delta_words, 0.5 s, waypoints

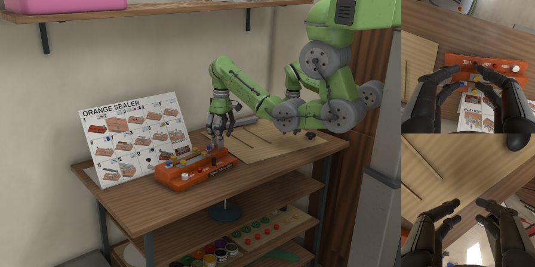R 379 613 1515, 0 100 0, 99 0 -16, 28, tips 18 -22 147, 18 22 147, -18 22 147, -18 -22 147. L 72 554 1335, 0 100 0, -66 0 -75, 28, tips 18 22 147, 18 -22 146, -18 -22 147, -18 22 147. Base. Camera 716, 0 38 92, 100 1 0

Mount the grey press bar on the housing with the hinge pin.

R left 1 cw 1 open 1t500500500i500500500m500500500r500500500 L left 1 near 1 tipaway 0 open 1t500501500i500500500m500499500r500501500 B490492432
